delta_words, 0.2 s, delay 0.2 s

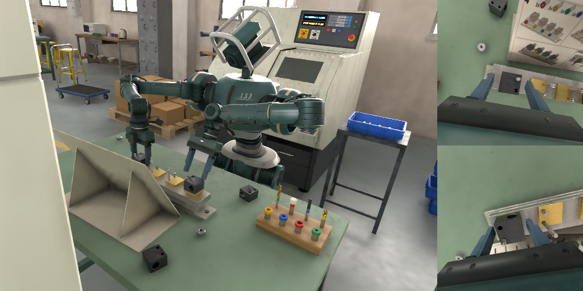R -272 533 1028, 0 100 -1, 82 0 -58, 66. L -50 491 866, -28 89 -35, -81 -2 59, 66. Base. Camera 631, 2 41 91, 100 -6 0

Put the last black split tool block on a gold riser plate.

R right 0 L right 1 up 25 near 79 tipaway 7 cw 11 tipleft 23 B500500500
